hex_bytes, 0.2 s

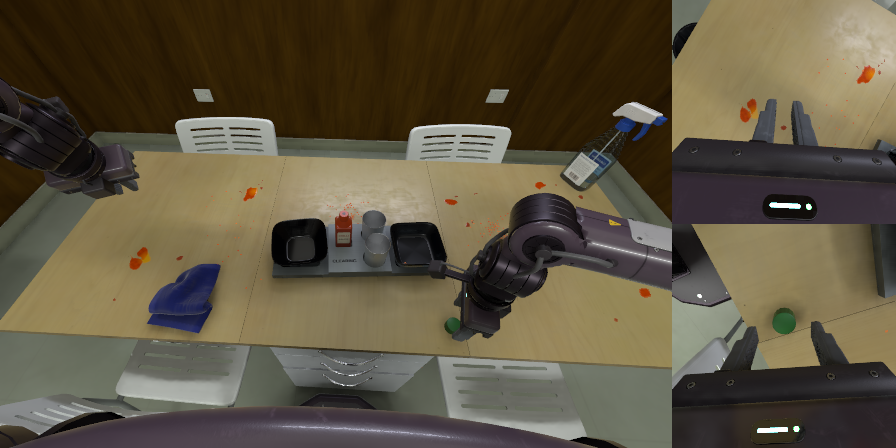R 250 558 194, 0 100 0, 30 0 95, 61. L -422 391 400, -20 86 46, 93 1 38, 17. Base. Camera 612, 0 79 62, 100 0 0

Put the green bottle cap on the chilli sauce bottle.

7F57FB8ED800800800729800800800800800800D87800800800
